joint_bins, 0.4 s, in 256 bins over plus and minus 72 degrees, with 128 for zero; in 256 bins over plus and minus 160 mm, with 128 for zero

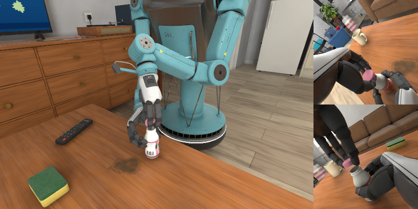R joints 39 -13 -37 59 -9 -3 85, 609 177 503, 19 92 -34, 98 -21 0, 36, tips 15 22 124, 20 74 125, 3 72 125. L joints 52 3 -31 97 -23 -115 77, 611 180 569, 0 -1 -100, -50 -87 1, 25, tips 16 -26 124, 24 -66 125, 6 -66 125. Torso joints 30. Camera 941 481 837, -69 -58 -43, -63 78 -3

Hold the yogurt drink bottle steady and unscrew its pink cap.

128 128 128 128 128 128 128 55 127 97 141 128 150 136 127 140 132 125 135 130 136 133 130 120 28 127 130 129 128 127 129 128 126 129 128
